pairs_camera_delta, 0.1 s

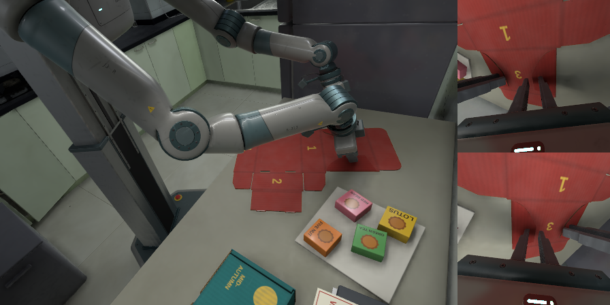R 371 4 759, 51 42 75, 11 -90 43, 24. L 389 -72 840, 38 89 24, 24 -35 91, 24. Base. Camera 585, -18 -74 -65

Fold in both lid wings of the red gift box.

R: position x=+0 y=+6 z=+8 rotation rx=+0.3 ry=-0.4 rz=+0.3 grip=+1 | L: position x=+1 y=+6 z=+4 rotation rx=+0.0 ry=-0.2 rz=+0.1 grip=+1 | base forward=+0 left=+0 turn_left=+0.0
